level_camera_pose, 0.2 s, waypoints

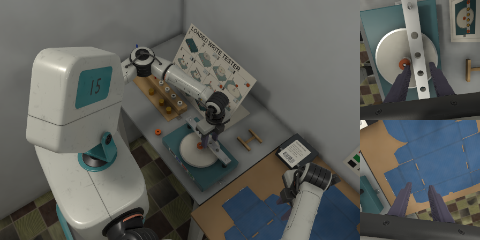R 347 956 305, 0 100 1, 11 1 -99, 40. L 142 1077 620, 0 100 0, 80 0 60, 44. Base. Camera 1997, 2 83 56, 100 -2 0
R587739326500600501511501401040 L535769405500600500580500560044 B500500500

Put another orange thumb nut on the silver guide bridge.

L535767405
